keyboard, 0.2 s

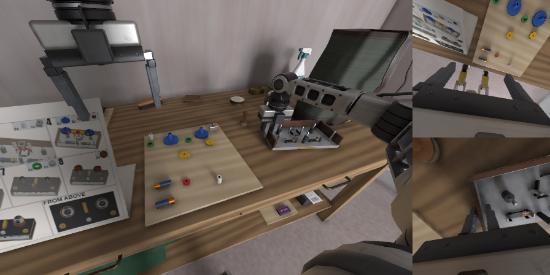R 259 365 492, 0 100 0, 100 0 6, 20. L -152 119 244, 0 100 0, 91 0 41, 110. Base. Head -24 38. Camera 1177, 0 62 79, 100 0 0

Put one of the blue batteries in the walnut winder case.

R> x20
